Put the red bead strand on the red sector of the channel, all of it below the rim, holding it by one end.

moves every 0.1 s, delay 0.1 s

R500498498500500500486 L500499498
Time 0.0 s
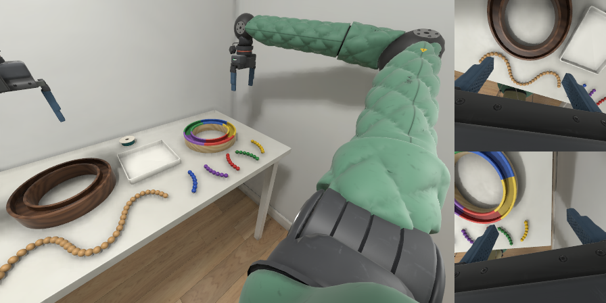C535 R517553447500600500569500573110e618512372 L386546335500600500569500573110e334511222

R499500492500502500500
R496503483500505500477
R492507471500508500500
R489512461500512500486
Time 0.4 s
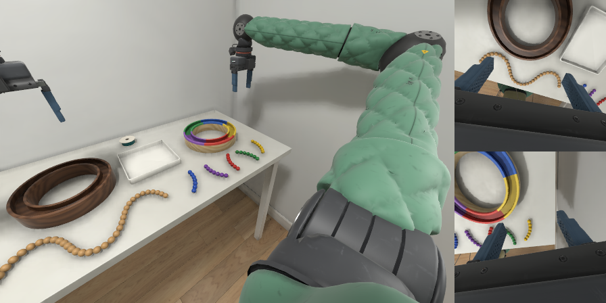C535 R515555441500600500573500568081e620514371 L386546335500600500569500573110e334511222

R488516454500514500500
R487518452500515500485
R487519452500515500500
R487522453500515500486
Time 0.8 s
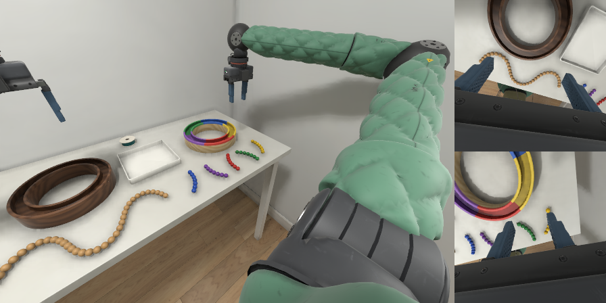C535 R509563422500600500586499551052e624519370 L386546335500600500569500573110e334511222

R488524455500515500500
R488527455499515501500
R489530459499515501500
R490535462500515500500
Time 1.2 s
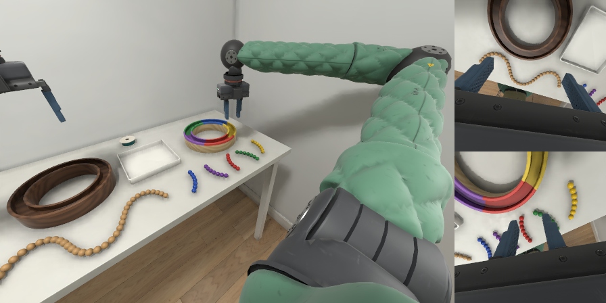C535 R504575404500600500595500530038e626521370 L386546335500600500569500573110e334511222

R492538469500515500500
R494540476499514501500
R496535484500512501500
R499527491500509500500
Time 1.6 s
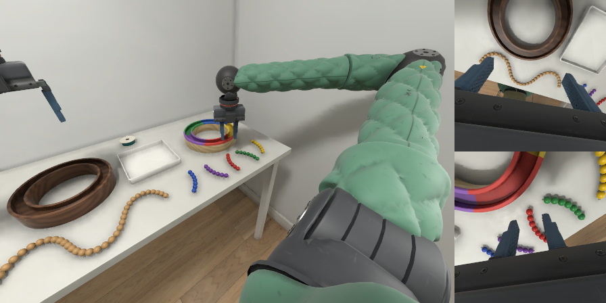C535 R501592394500600500599500510038e625523371 L386546336500600500569500573110e334511222

R500515496500505500500
R501505498
hold
R501498499
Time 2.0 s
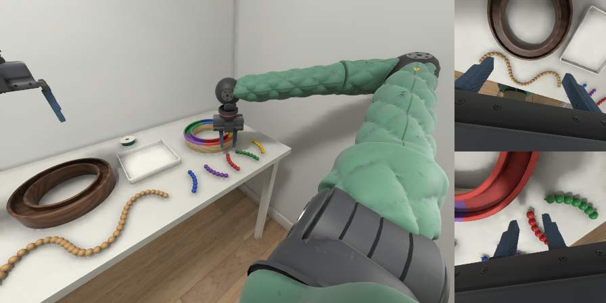C535 R501596393500600500600500506038e624524372 L386546335500600500569500573110e334511222

hold
hold
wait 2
R502496497
hold
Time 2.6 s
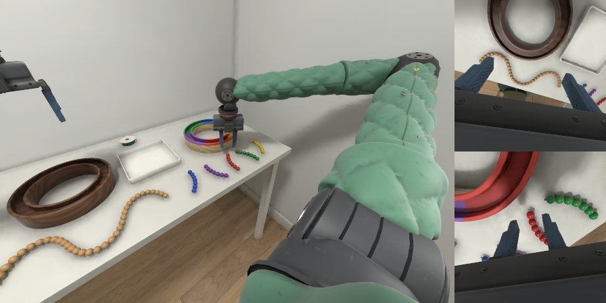C535 R501596393500600500600500506038e624524372 L386546335500600500569500573110e334511222

hold
hold
R500506497
R499513496
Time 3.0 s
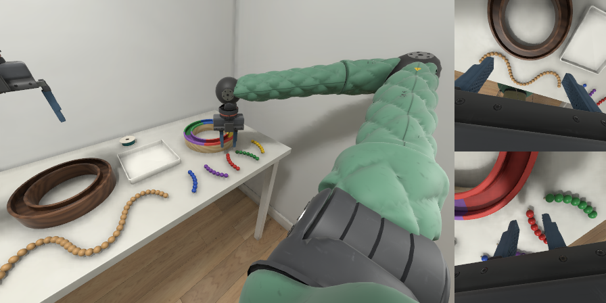C535 R501596393500600500600500506038e624525372 L386546336500600500569500573110e334511222

R500517496
R500517497
R501514497
R501511498
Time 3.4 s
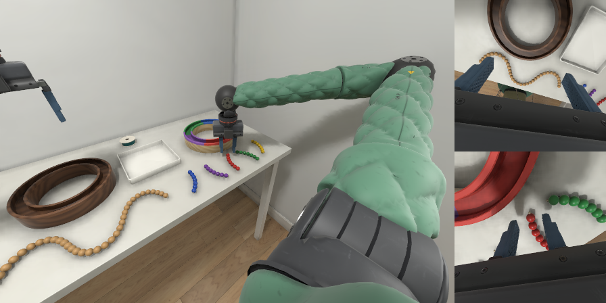C535 R500604391500600500600500506038e624528374 L386546336500600500569500573110e334511222

R501507498
R501504499
R501501499
hold
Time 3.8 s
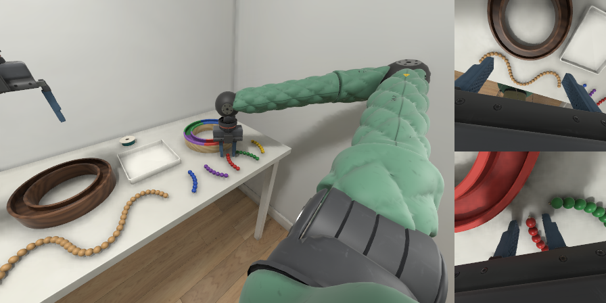C535 R500607391500600500600500506038e623529374 L386546335500600500569500573110e334511222

hold
R501498499500500500462
hold
hold
hold
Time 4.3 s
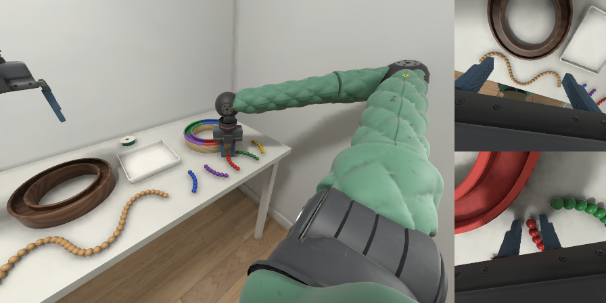C535 R500607391500600500600500506014e623529374 L386546335500600500569500573110e334511222

hold
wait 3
R502487498
R502474498
R501461498500503500500
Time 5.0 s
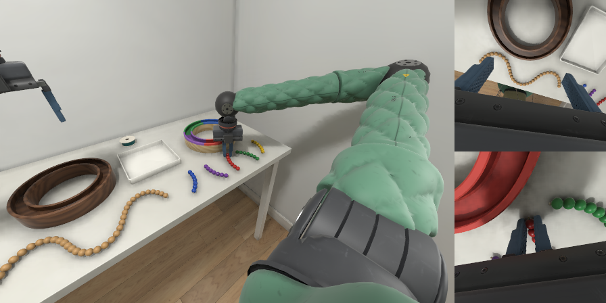C535 R500604391500600500600500506013e624527373 L386546335500600500569500573110e334511222

R501456499500508500500
R499454500500513500500
R498455502500517500500
R494459505500519500500
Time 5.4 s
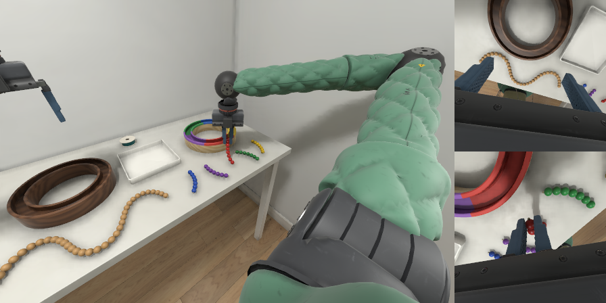C535 R500586392500600500600500492013e624517370 L386546335500600500569500573110e334511222

R489465509500519500500
R484474514500518500500
R479480517500518500500
R477488519500519501500
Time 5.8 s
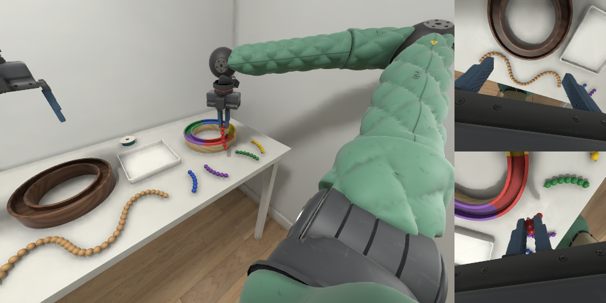C535 R495573397500600500594500465013e615502369 L386546336500600500569500573110e334511222

R478494519500519501500
R483498515500518501500
R487499511501517500500
R492498506501515500500
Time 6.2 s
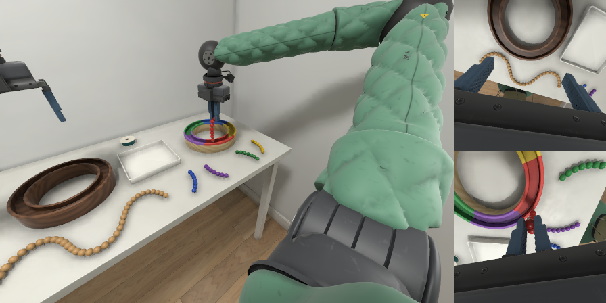C535 R486572404500600499581499441013e605492371 L387546335500600500569500573110e334511222

R495497503501511501500
R498498501500506501500
hold
hold
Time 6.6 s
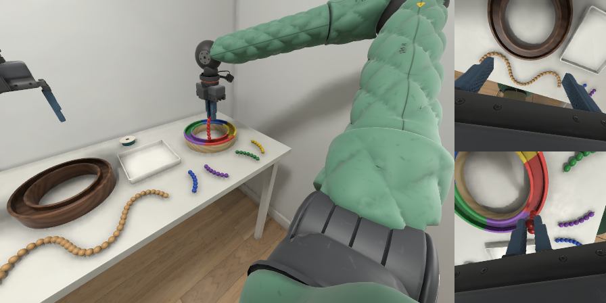C535 R484572406500600500572500430013e603490371 L387546335500600500569500573110e334511222

hold
hold
hold
R501502498501500499500
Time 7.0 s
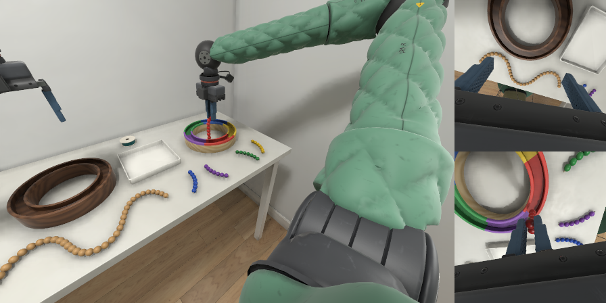C535 R484572406500600500572500430013e603490371 L387546335500600500569500573110e334511222

R501506498
R501511499
R502515499
R506517499500501500500
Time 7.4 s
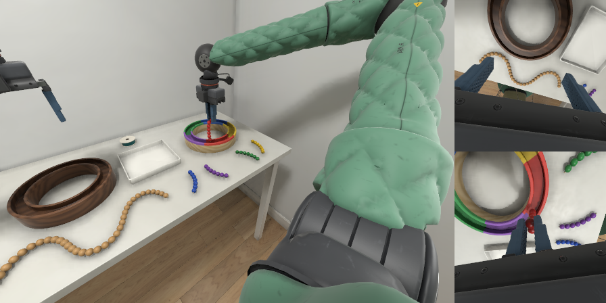C535 R484576406500600500572500430013e603490372 L387546335500600500569500573110e334511222

R511516500
R514514501
R516514501
R517514503
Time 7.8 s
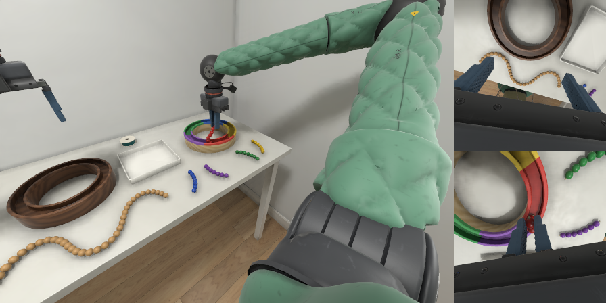C535 R489583407500600500571500430013e607496372 L387546335500600500569500573110e334511222

R517514504
R516513506
R515513506
R513512506
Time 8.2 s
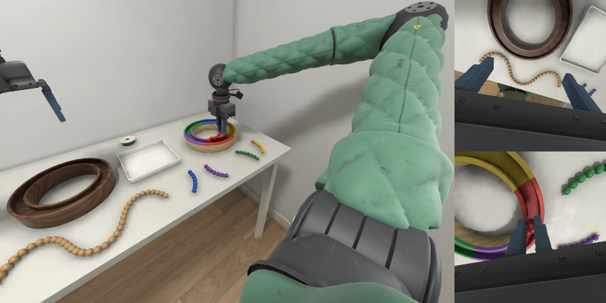C535 R496590409500600500571500430013e613502372 L387546335500600500569500573110e334511222

R511509505
R508506504
R505503502
R503501500
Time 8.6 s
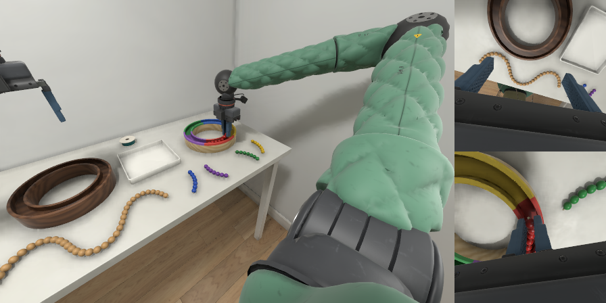C535 R500594412500600500571500430013e615505371 L386546335500600500569500573110e334511222

hold
hold
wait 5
R500498498500500500510
hold
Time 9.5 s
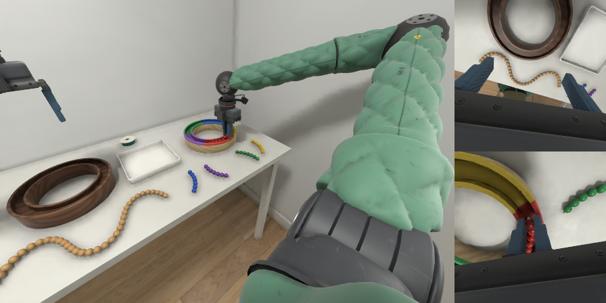C535 R500595412500600500571500430013e615505371 L386546335500600500569500573110e334511222

hold
R500498499
R500497499
R501491499
